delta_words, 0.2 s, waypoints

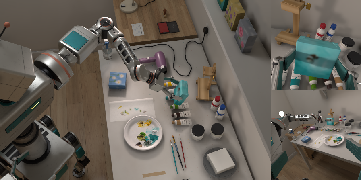R -400 1227 515, 60 21 77, 77 10 -63, 144. L 220 1440 1029, 84 53 -6, -4 -4 -100, 101. Camera 1586, -1 81 58, 100 1 0

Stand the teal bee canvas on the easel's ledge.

R right 0 L right 39 down 6 away 61 tipaway 1 cw 2 tipright 11 close 10
